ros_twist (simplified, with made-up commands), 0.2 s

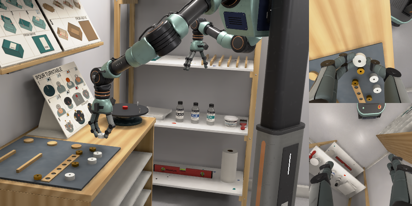R 593 -181 228, 0 0 -100, 0 100 0, 126, tips 0 -75 146, 12 74 147, -12 74 147. L 295 600 62, 0 0 -100, -94 -35 0, 22, tips 0 19 145, 12 -19 146, -12 -19 146. Base. Camera -1066 1407 595, 76 -60 -25, -61 -79 3

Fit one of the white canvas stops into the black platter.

right_twist: {linear: {x: 0.000, y: 0.000, z: 0.000}, angular: {x: 0.00, y: 0.00, z: 0.00}}
right_gripper: {position: 0.126}
right_thumb: {thumb_x: 0.000, thumb_y: 0.000, thumb_z: 0.000}
right_index: {index_x: 0.000, index_y: 0.000, index_z: 0.000}
right_middle: {middle_x: 0.000, middle_y: 0.000, middle_z: 0.000}
left_twist: {linear: {x: 0.167, y: -0.136, z: 0.055}, angular: {x: 0.01, y: 0.01, z: 0.61}}
left_gripper: {position: 0.007}
left_thumb: {thumb_x: 0.000, thumb_y: 0.000, thumb_z: 0.000}
left_index: {index_x: 0.000, index_y: 0.000, index_z: 0.000}
left_middle: {middle_x: 0.000, middle_y: 0.000, middle_z: 0.000}
cmd_vel: {linear: {x: 0.000, y: 0.000}, angular: {z: 0.00}}
